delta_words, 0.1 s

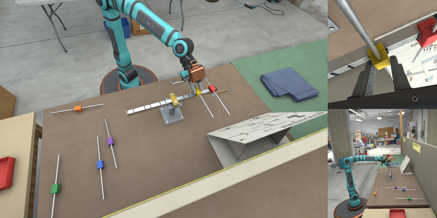R 193 619 494, 39 67 -64, 92 -22 32, 26. Camera 788, 2 85 52, 100 -3 0

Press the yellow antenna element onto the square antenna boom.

R down 6 near 1 tipaway 0 close 26
